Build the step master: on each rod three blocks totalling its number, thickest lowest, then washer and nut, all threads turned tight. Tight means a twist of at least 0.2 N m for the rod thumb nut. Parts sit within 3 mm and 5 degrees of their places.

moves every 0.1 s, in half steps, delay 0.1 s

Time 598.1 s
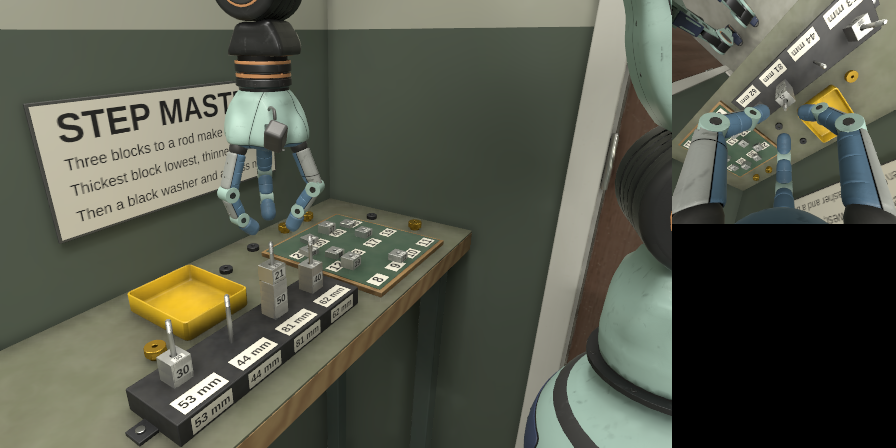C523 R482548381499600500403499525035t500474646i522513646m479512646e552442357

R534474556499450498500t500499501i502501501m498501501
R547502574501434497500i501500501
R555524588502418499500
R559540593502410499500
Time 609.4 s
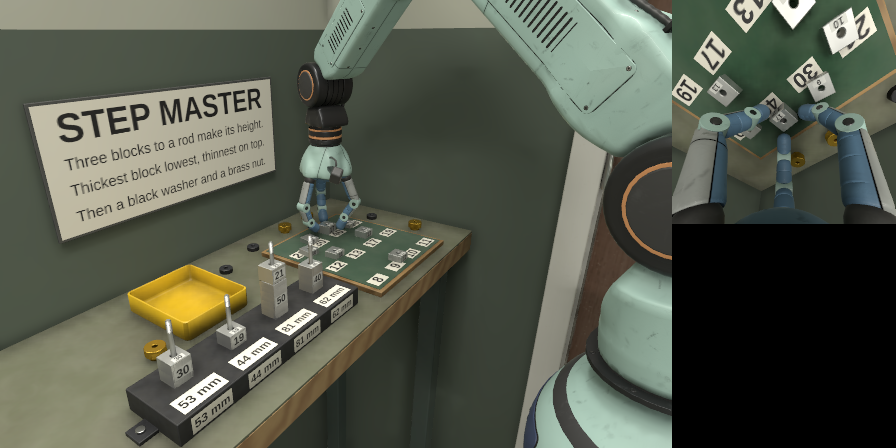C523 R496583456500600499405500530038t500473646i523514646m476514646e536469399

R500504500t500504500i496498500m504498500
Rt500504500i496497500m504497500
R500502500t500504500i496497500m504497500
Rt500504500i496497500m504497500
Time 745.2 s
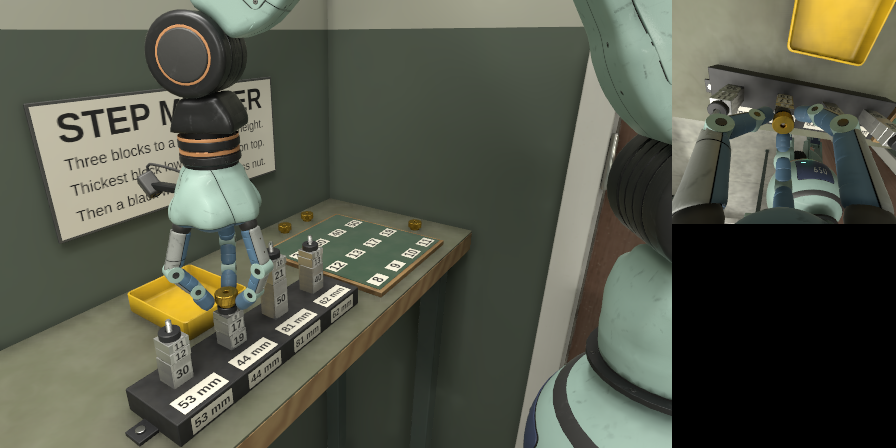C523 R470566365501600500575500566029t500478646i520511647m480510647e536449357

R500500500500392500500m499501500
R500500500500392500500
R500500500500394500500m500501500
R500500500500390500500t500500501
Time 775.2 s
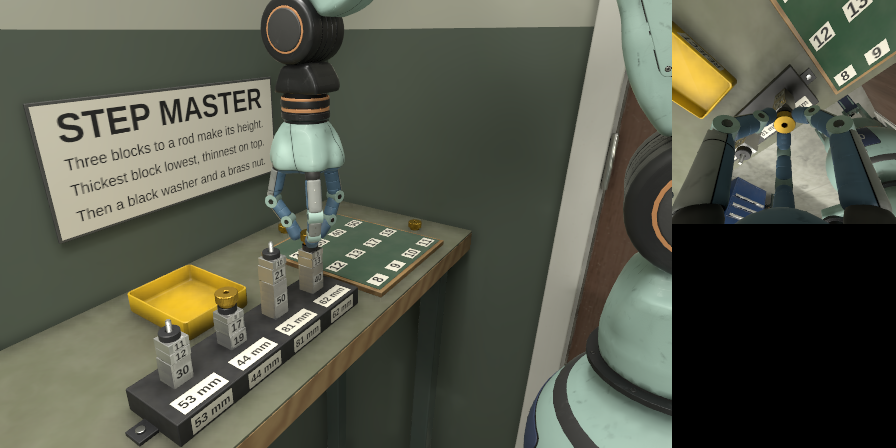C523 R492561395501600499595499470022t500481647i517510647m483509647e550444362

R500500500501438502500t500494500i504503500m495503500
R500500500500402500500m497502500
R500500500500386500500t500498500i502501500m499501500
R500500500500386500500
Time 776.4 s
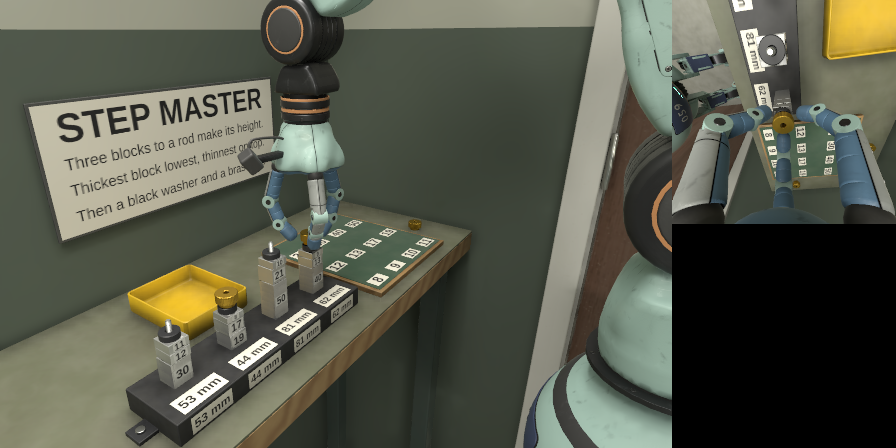C523 R492561395500600500460500592033t500475647i521513647m478512647e550444362

R500500500500384500500
R500500500500384500500
R500500500500384500500
R500500500500384500500
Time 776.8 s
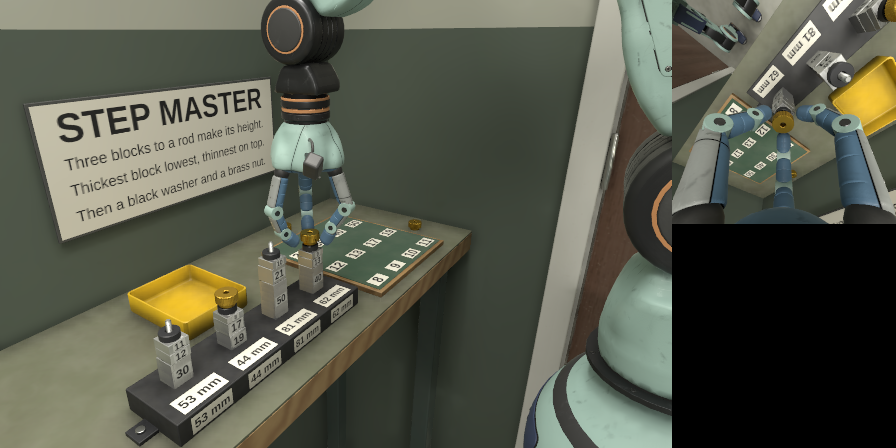C523 R492561395500600500404500528033t500475647i521513647m478512647e550444362

R500500500500384500500
R500500500500384500500
R500500500500384500500
R500500500500384500500
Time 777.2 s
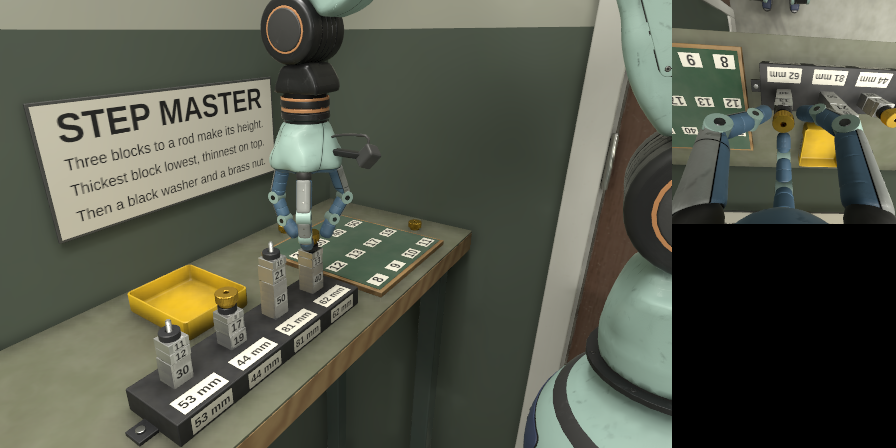C523 R492561395500600499417500444033t500475647i521513647m478512647e550444362

R500500500500384500500
R500500500501384502500
R500500500501386502500
R500500500502384499500
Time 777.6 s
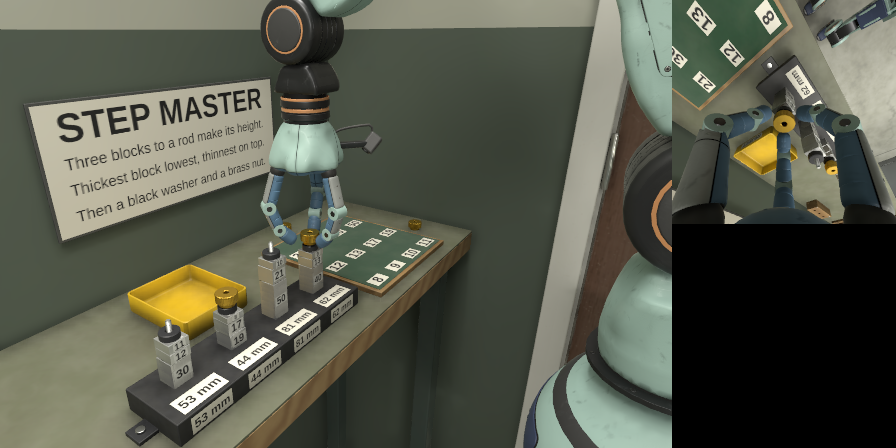C523 R492561395500600499489499401033t500475647i521513647m479512647e550444362

R500500500502384499500
R500500500500388500500t500505500i495497500m504498500
R500500500500420500500
R500500500500452500500t500505500i495497500m504498500
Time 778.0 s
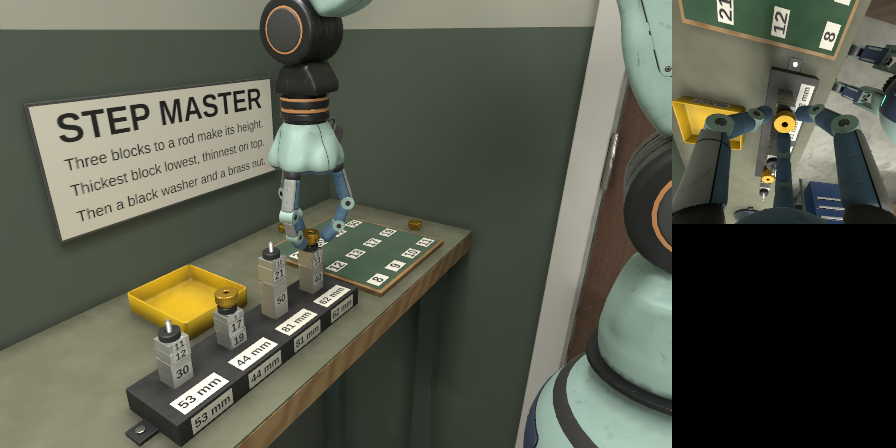C523 R492561395501600500566499425029t500478647i519512647m480511647e550444362

R500500500500480500500t500505500i495496500m505498500
Rt500505500i499499499m504498500
R500500500500500500500t500501500i498498499m501500500
Rt500505497i491494495m507496496
R500500500500508500500t500509495i486491493m512493493
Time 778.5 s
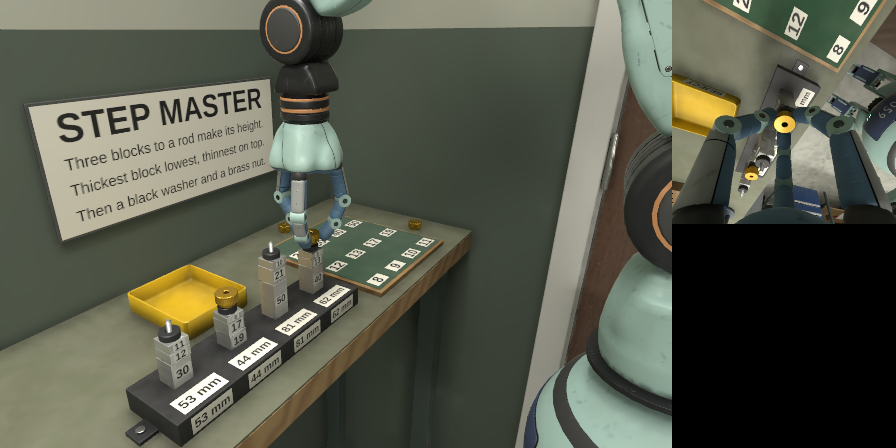C523 R492561395501600500576499435022t500482647i517510647m483510647e550444362

R500500500500550500500t500514493i481488489m517490490
R500500500500594500500t500514493m517491490
R500500500500614500500t500515493i479488488m518490490
R500498500500618500500t500517492i477487486m520489488
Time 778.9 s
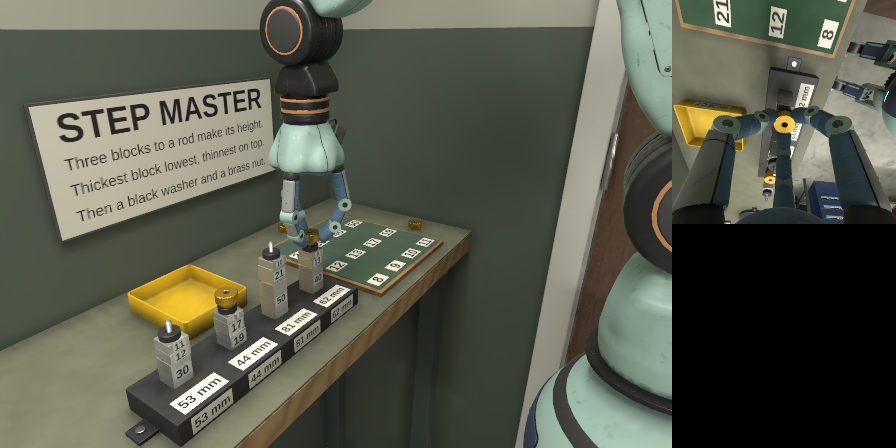C523 R492562395501600500548499412019t500483646i516509647m485508646e550444362

R500498500500618500500t500518490i475486483m522488486
R500500500500620500500t500519489i474486482m523488485
R500500500500620500500
R500498500500620500500
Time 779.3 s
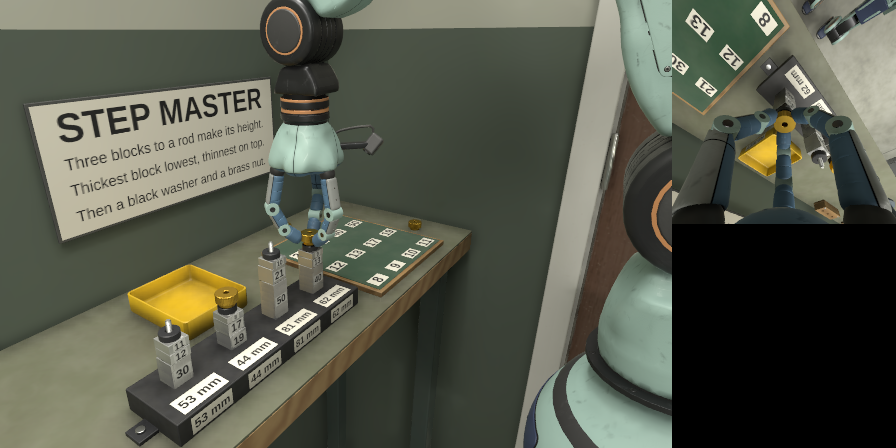C523 R492562395501600500462500407018t500483646i516509647m485508646e550444362

R499498498500618500500
R499498498500618500500
R499498498500618500500
R499498498500616500500
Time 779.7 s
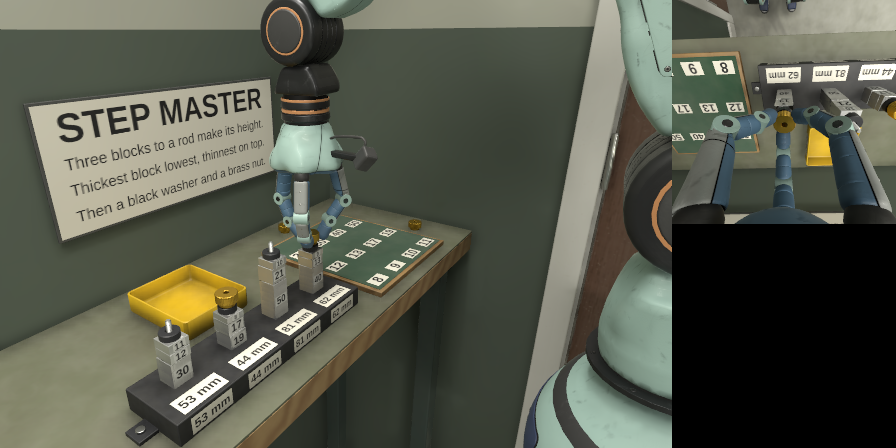C523 R492562395501600500404501472018t500483646i515509646m485508646e550444362

R499498498500618500500
R497498499500620500500
R497498499500618500500
R497498499500618500500
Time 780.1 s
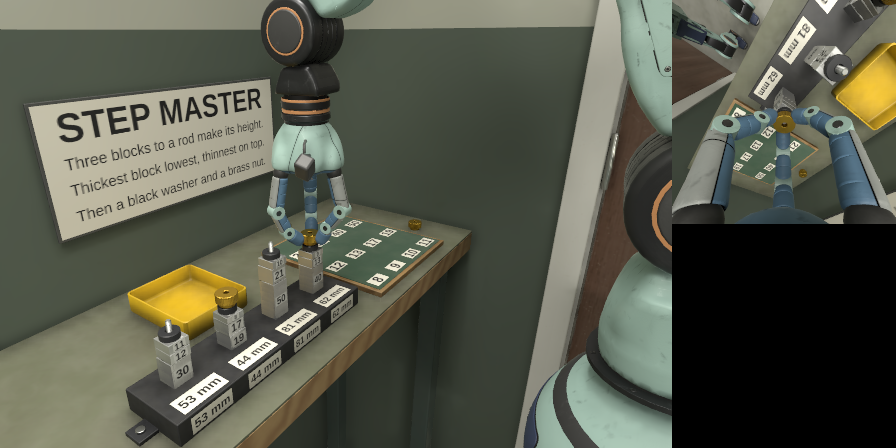C523 R492562395501600500418501557018t500483646i515509646m485507646e550444362

R497498499500618500500
R497498499501618502500
R498498501501618502500
R498498501500620500500
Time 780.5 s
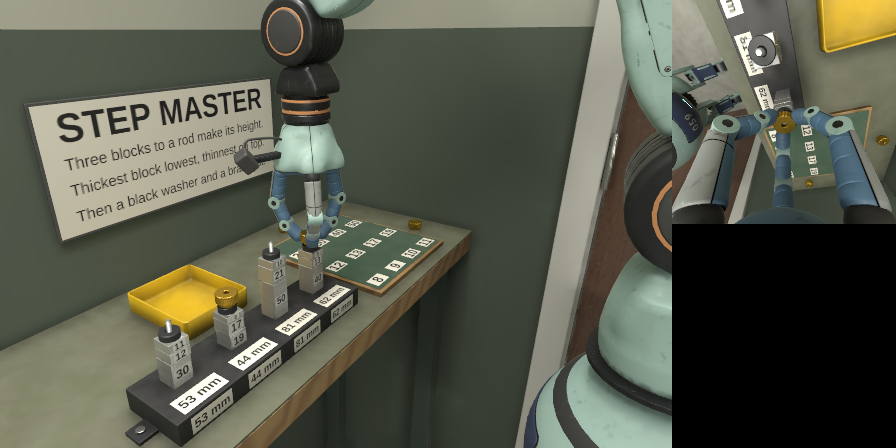C523 R492562395501600500492501600018t500483646i515509646m485507646e550444362

R498498501500618500500
R498498501500618500500i475485483m524490485
R498498501500618500500
R498498501500618500500
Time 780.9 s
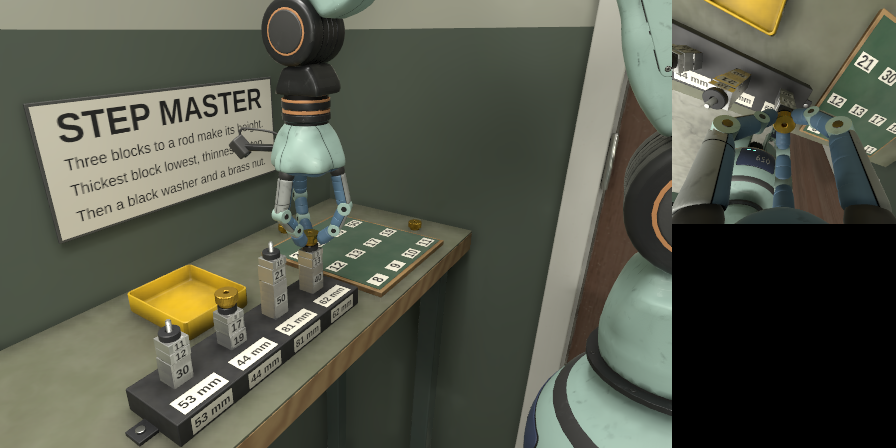C523 R492562395500600499573500568018t500483646i515509646m485508646e550444362

R498498501500620500500
R499498503500612500500t500514493i481488489m518491490
R499498503500580500500t500505498i493496497m506497497
R500498500500542500500t500499500i501500500m499500500
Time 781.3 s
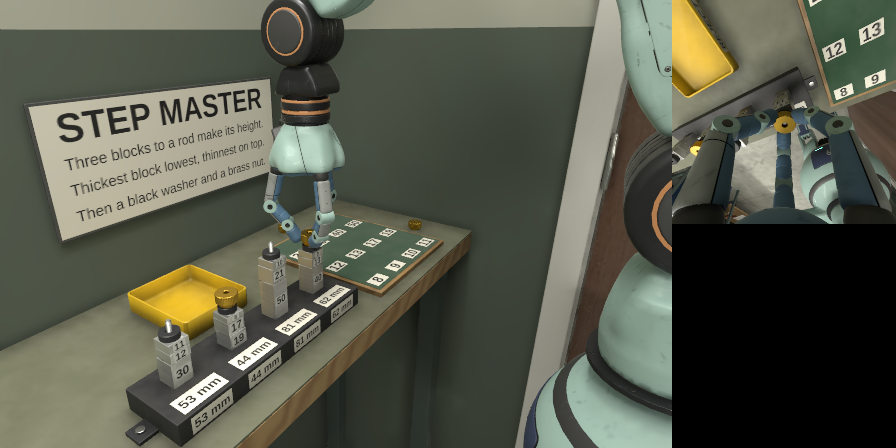C523 R492562395500600499599500488018t500483646i515509646m485508646e550444362

R500500500500506500500t500497500i502501500m498501500
R501500502500478500500t500495500i504502500m496502500
R501500502500440500500
R500500500500408500500t500498500
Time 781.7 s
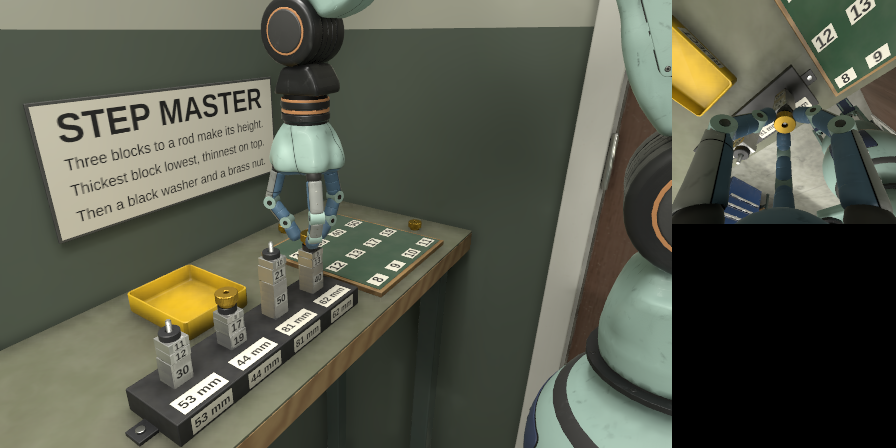C523 R492562395500600500597500477025t500480646i518511647m482510646e550444362

R500500500500394500500t500499500
R500500500500392500500t500499500m499501500
R500500500500390500500t500498500
R500500500500390500500
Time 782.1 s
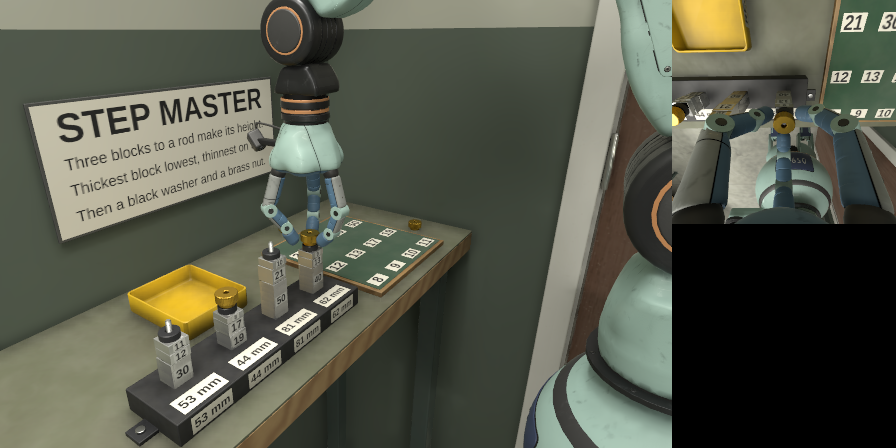C523 R492562395500600500587500549030t500477646i520512647m480511646e550444362

R500500500500392500500
R500500500500392500500
R500500500500392500500
R500500500500392500500
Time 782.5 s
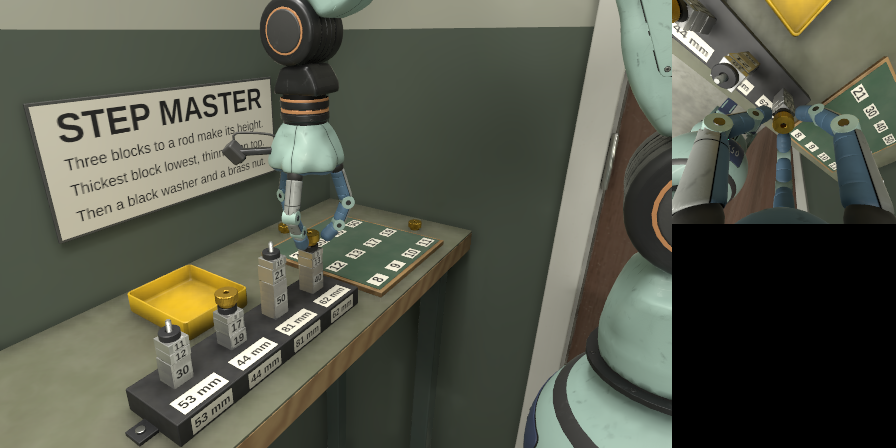C523 R492562395501600500523500597032t500476646i520512647m479512646e550444362

R500500500500390500500
R500500500500388500500
R500500500500390500500
R500500500500392500500
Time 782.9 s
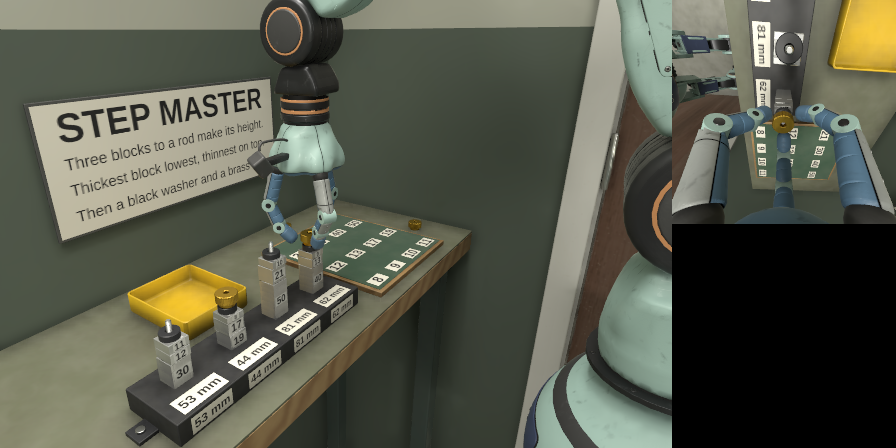C523 R492562395501600500444500583032t500476646i520512647m479512646e550444362

R500500500500394500500
R500500500500392500500
R500500500500392500500
R500500500500392500500
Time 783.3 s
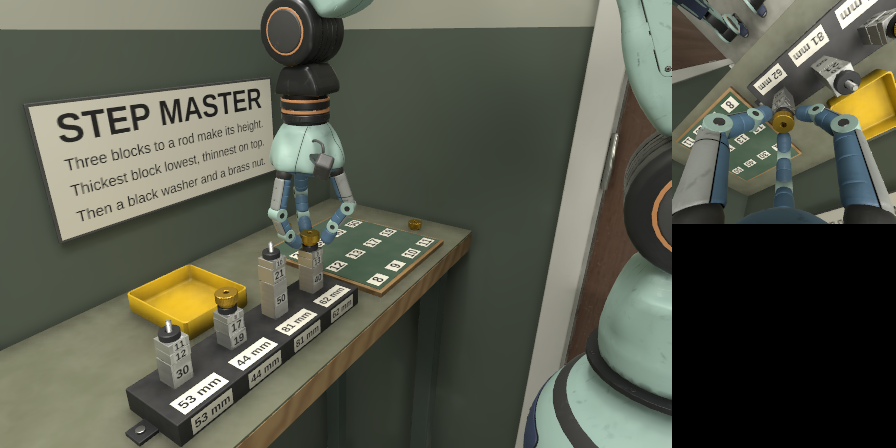C523 R492562395500600500401500516032t500476646i520512647m479512646e550444362

R500500500500390500500
R500500500500390500500
R500500500500392500500
R500500500500398500500t500504500i495497499m504498500
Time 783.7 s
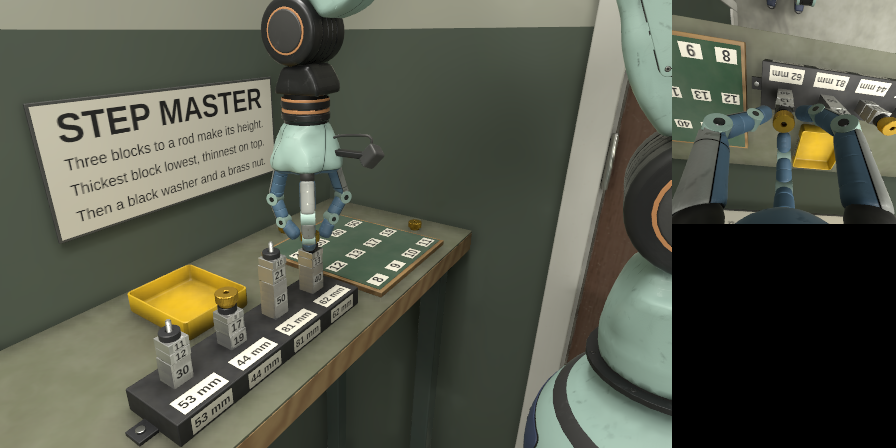C523 R492562395500600500422500438032t500476646i520512647m479512646e550444362

R500500500500424500500
R500500500500456500500t500504501i495497500
R500500500500478500500t500504500i498499500m504498500
Rt500504500i501500500m504498500
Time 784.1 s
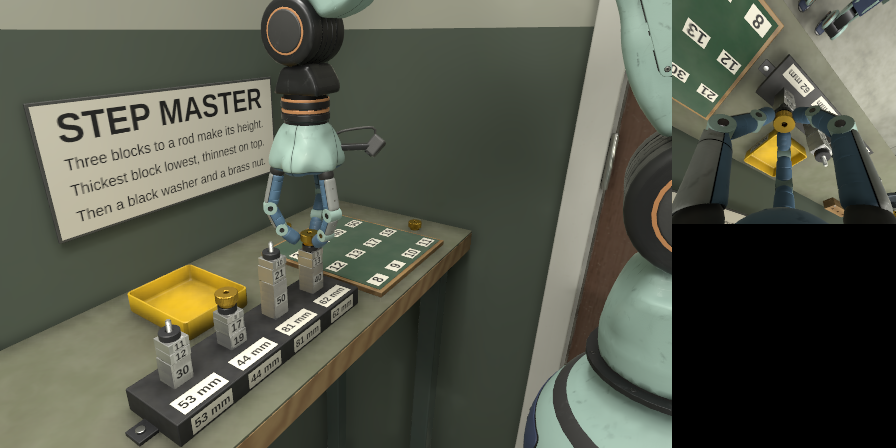C523 R492562395500600499468499405024t500480646i517510647m483510646e550444362

Rt500501500i499499499m501500500
Rt500507496i489493494m509495495
R500500500500508500500t500513493i481488489m516491490
R500500500500546500500t500514493i481488489m517490490
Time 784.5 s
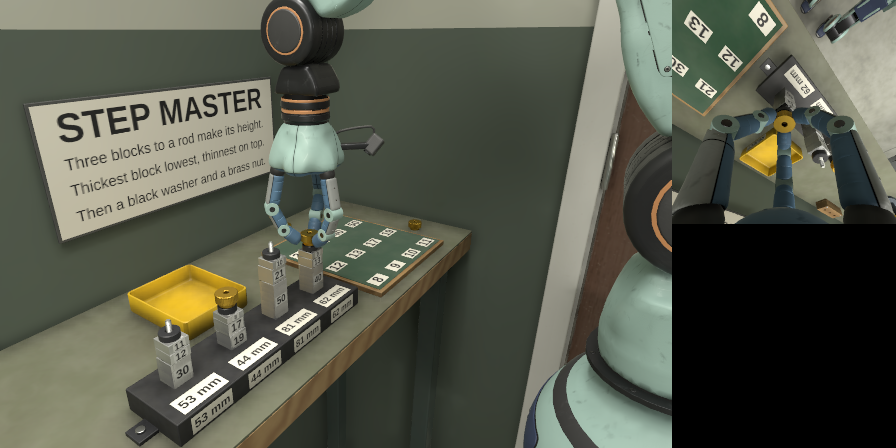C523 R492562395500600499470499404020t500482646i516510646m485509646e550444362

R500500500500586500500
R500498500500604500500i481489489
R500498500500606500500t500516492i478488487m518490489
R500500500500606500500t500518491i476487485m521489487
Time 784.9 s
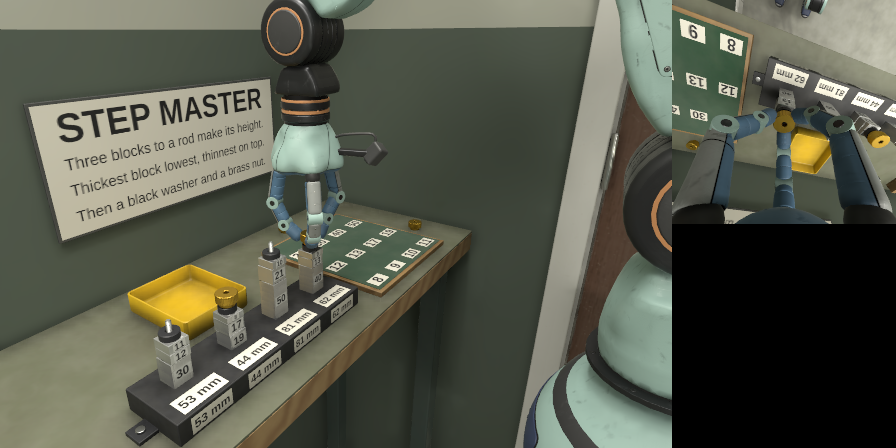C523 R492562395500600500420500440019t500482646i515509646m485508645e550444362

R499500498500608500500t500519490i475486483m523488485
R499498498500608500500i475486484
R499498498500608500500
R499500498500608500500
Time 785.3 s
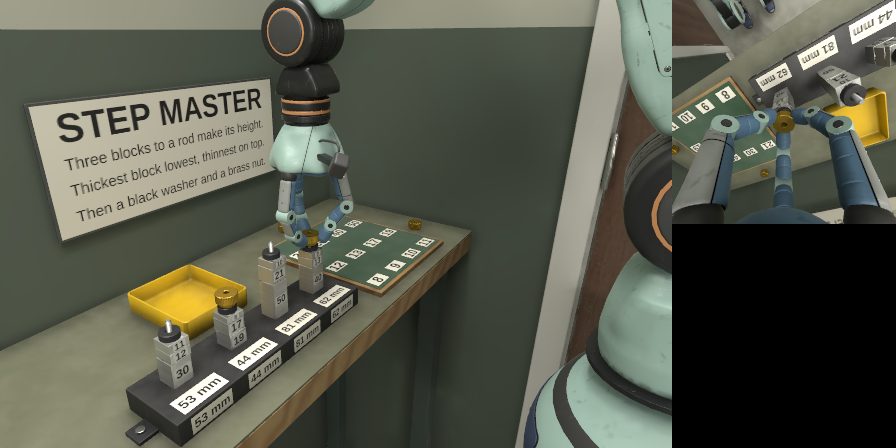C523 R492562395500600500401500516018t500482646i515509646m485508645e550444362

R499500498500608500500
R499498498500608500500
R497498499500608500500
R497500499500608500500
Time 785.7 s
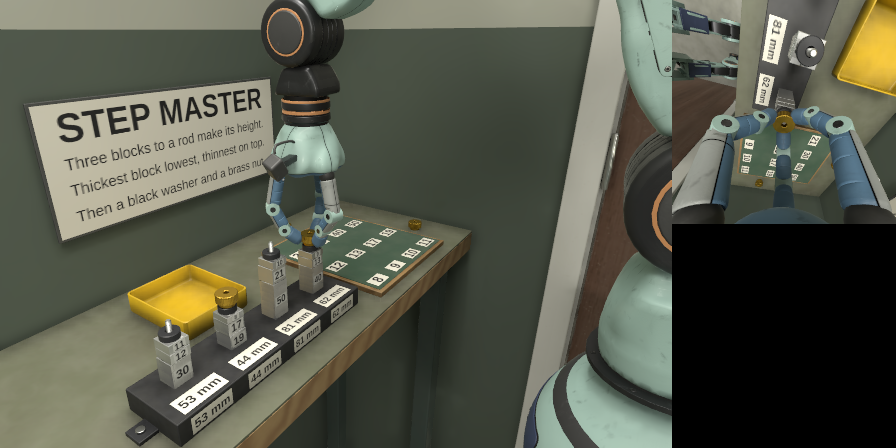C523 R492562395501600500444500583018t500483646i515509646m485508645e550444362

R497500499500608500500
R497498499500608500500
R497500499501606502500
R496500501501602502500
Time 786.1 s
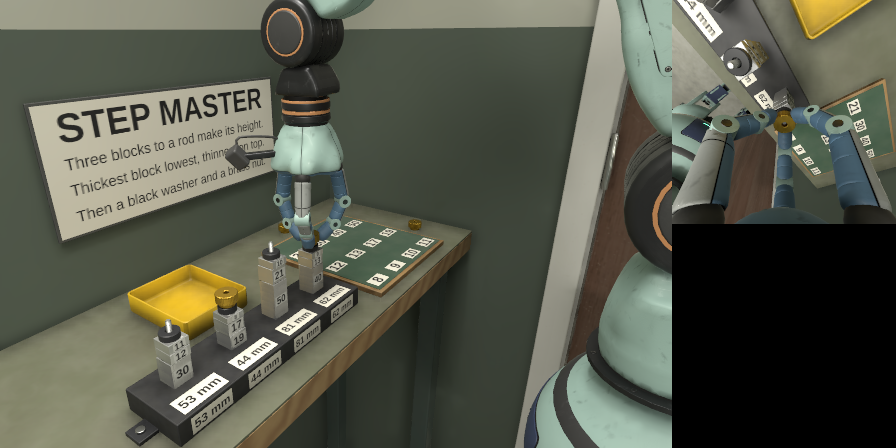C523 R492562395501600500521500598019t500483646i516507646m487510645e550444362

R496500501500596500500i473489484m520484486
R500500500500584500500i473493484m519481485
R500498500500570500500i472497485m517477485
R500498500500556500500i471500485m515475485
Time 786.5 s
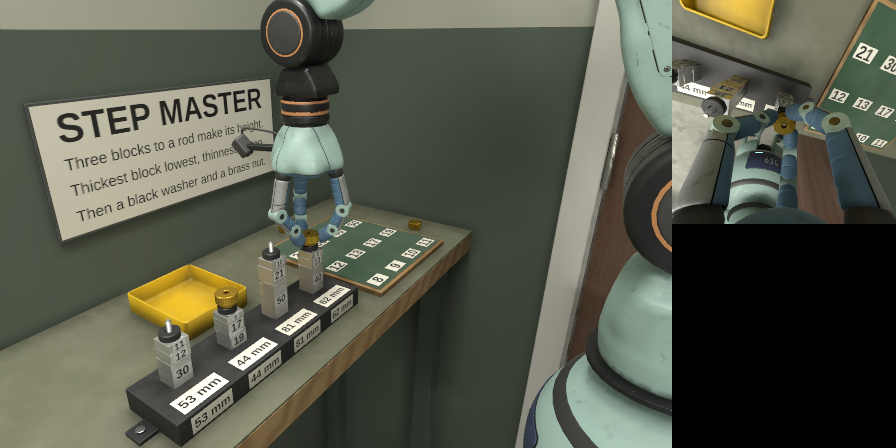C523 R492562395500600500577500564018t500484645i517501645m491515645e550444362

R500498500500544500500i470501485m514474485
R500498500500524500500t501518491i470502485m513473485
R500498500500508500500t501518491i469503485m513472485
Rt501518491i469504485m512470485
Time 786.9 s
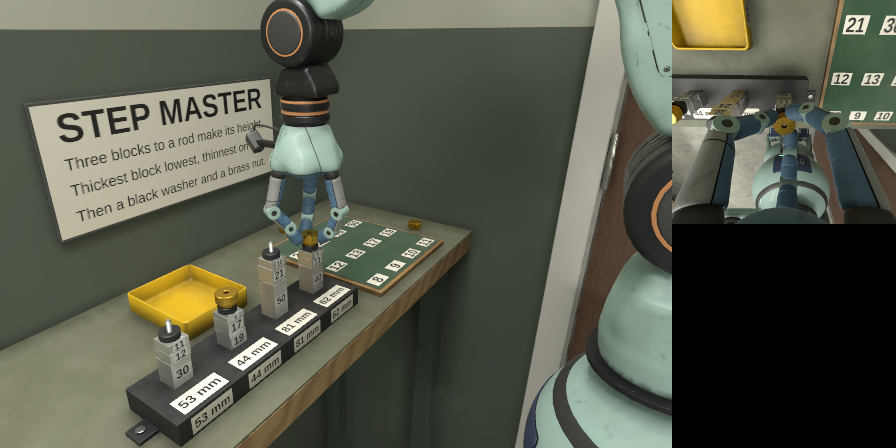C523 R492562395500600500591500542018t500484645i517501645m490515645e550444362

R500498500500502500500
Rt501518491i469505485m512469484
Rt501518490i469506485m512468483
R501498497t501518490
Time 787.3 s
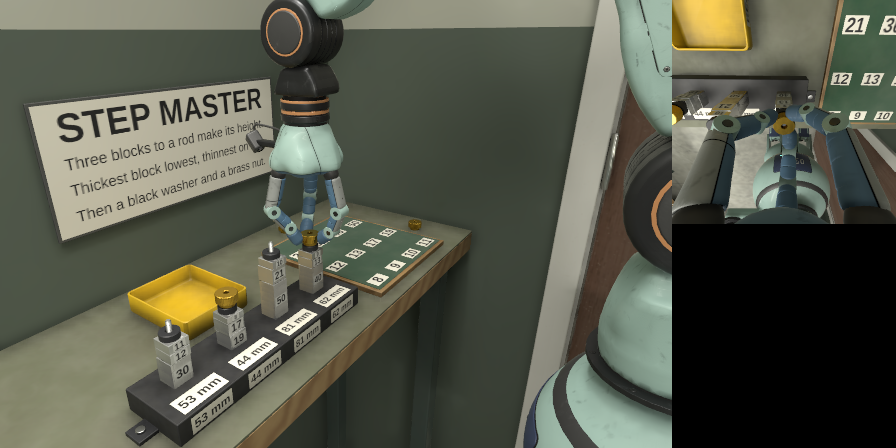C523 R492562395500600500591500542018t500484646i516502645m489514645e550444363

Rt501518490
Rt501518490
Rt501518490
Rt501518490
Rt502518490
Rt501509496i484498493m511486492
R500496496t500499500i499500500m501500500
Rt500498500i502501500m498501500
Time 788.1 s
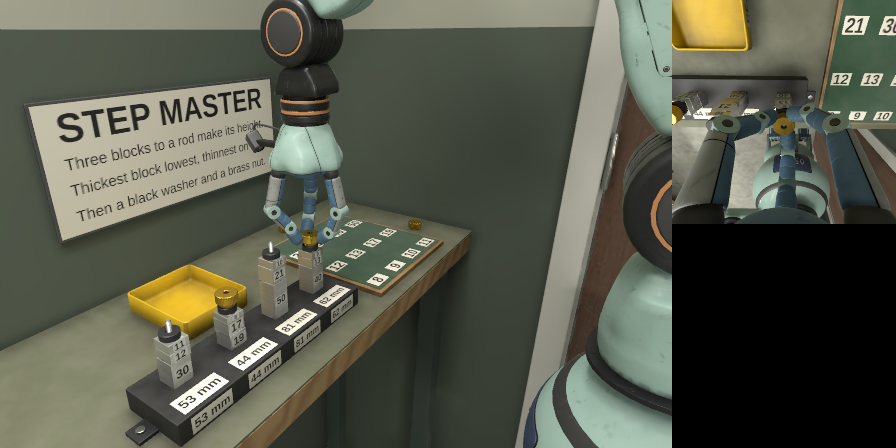C523 R492562395500600500591500542018t500483646i516503646m488514646e550444362

R501496497t500496500i502503500m495501500
Rt500493500i505507499m492501500
Ri505508500m491499501
Ri505508500m494498501
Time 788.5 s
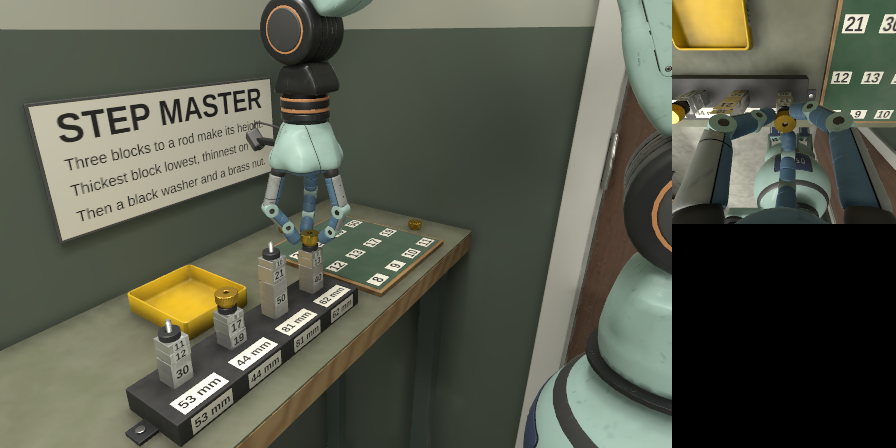C523 R492561395500600500591500541027t500479646i521505646m484516646e550444362

Ri501505501
Rm499498500
R501502502t500499500m499499500
Rt500499501i499500500
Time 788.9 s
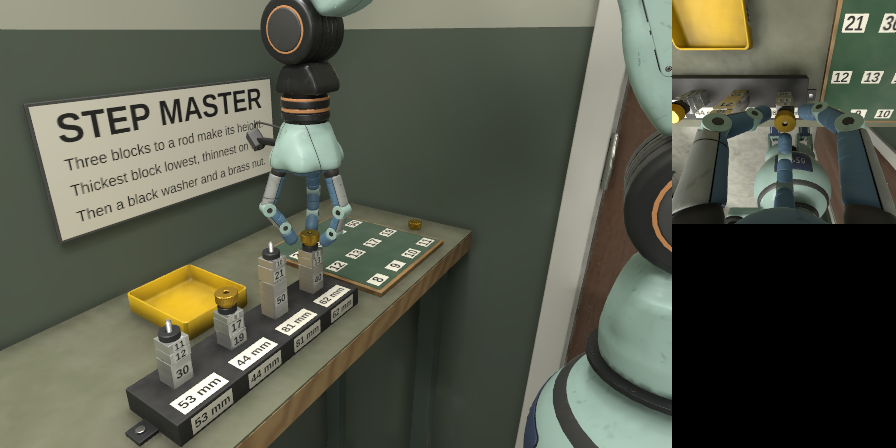C523 R492561395500600500591500541036t500475646i524513647m478514647e550444362

hold
hold
R500486500
R501472504500498500500i499500500
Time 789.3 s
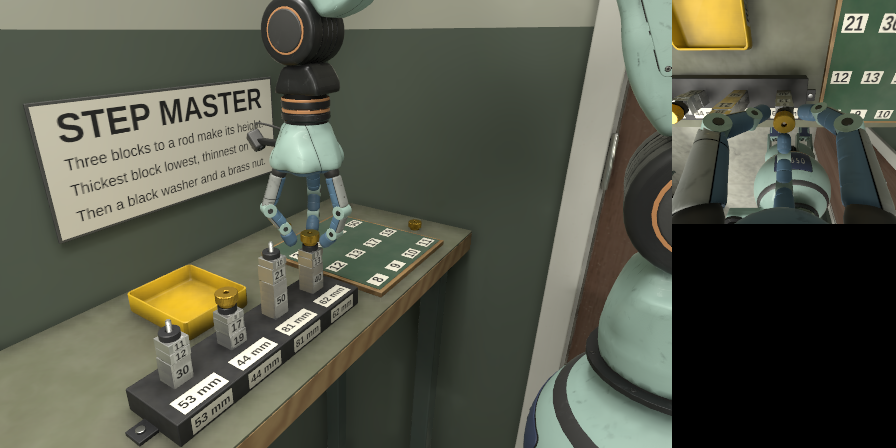C523 R492561395500600500591500541036t500474647i523513647m478513647e550444362

R513466518500494500500
R527468537500490500500
R544484565500484500500
R560504584500476500500
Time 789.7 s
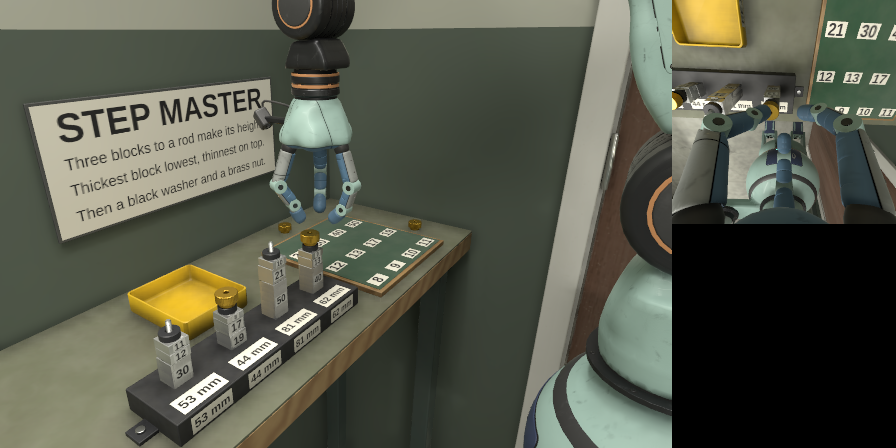C523 R496554401500600500588500547036t500474647i522513647m478513647e554442361

R566520595500470500500
R569528598502466499500
R570530600502464499500
R570530600502462499500
